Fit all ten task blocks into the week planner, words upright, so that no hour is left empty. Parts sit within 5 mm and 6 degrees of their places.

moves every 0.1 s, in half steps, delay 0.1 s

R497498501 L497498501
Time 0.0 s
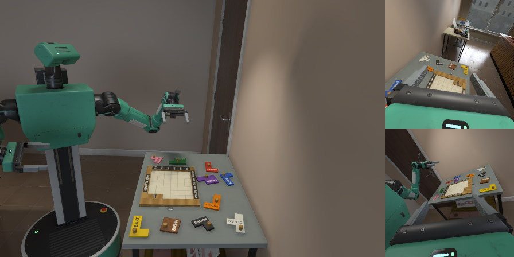C521 R369614448587517546540530413110e275680451 L488598527521536409403498476110e439643632

R497496501 L497494501
R497490501e500490500 L497488501e500490500
R496480499e499480502 L496478500e500480500
R496470500e499470502 L496470500e498470499
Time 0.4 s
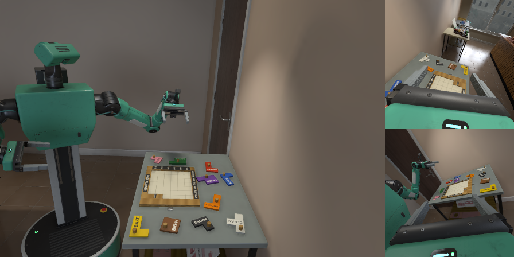C521 R369612449587517546540530413110e275680451 L488596527521536409403497476110e440643632

R497462501e500462500 L496462500e500462500
R497452501e501456496 L497452501e503454499
R498446499e503452491 L497444501e507450498
R496448500e503454493 L498446499e507452498
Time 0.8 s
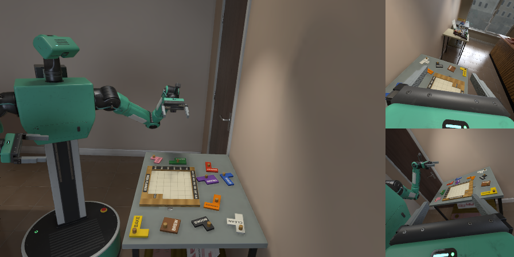C521 R369603448587517546540530413110e275672451 L488588527521536409403498476110e440635632

R497454501e501458498 L498454499e503456499
R497454501e503458499 L496454500e502456501
R497456501e502458501 L496456500e500458500
R496456500e499458502 L496456500e500456500
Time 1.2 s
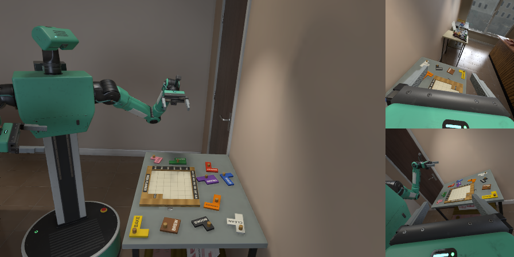C521 R369593448587517546540530413110e276662449 L487578527521536409403497476110e440625632

R496458500e500458500 L497454501e500456500
R497456501e500458500 L497454501e500456500
R498456499e500458500 L497456501e500458500
R498458499e499458502 L497456501e500458500
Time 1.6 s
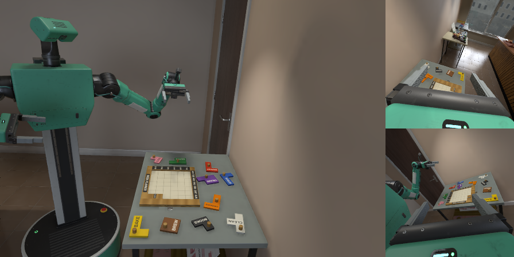C521 R369584449587517546540530413110e276653450 L488569527521536409403497476110e441616632

R496456500e500458500 L496454500e500456500
R496454500e501456498 L496454500e502456501
R497456501e500458500 L496456500e500458500
R497458501e499458502 L497456501e500458500
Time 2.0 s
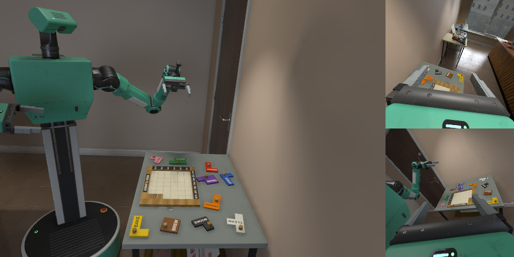C521 R369575448587517546540530413110e276644449 L487559527521536409403497476110e440607632

R497458501e499458502 L497456501e500458500
R496456500e499458502 L497456501e500456500
R496456500e500458500 L496456500e500456500
R497456501e502458501 L496454500e502456501
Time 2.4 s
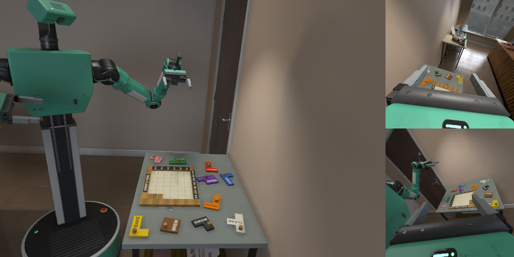C521 R369566448587517546540530413110e276635450 L488551527521536409403497476110e440598632

R497456501e503458499 L496454500e503456499
R497458501e499458502 L497458501e500458500
R496458500e499458502 L497458501e500458500
R496462500e499460504 L496460500e497460501
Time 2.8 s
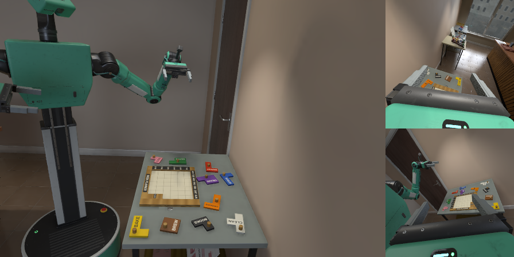C521 R369557448587517546540530413110e276626450 L488542527521536409403497476110e440589632

R496468500e497464509 L496466500e494464500
R497476501e497472509 L496474500e494472500
R497486501e499486504 L497486501e497486501
hold
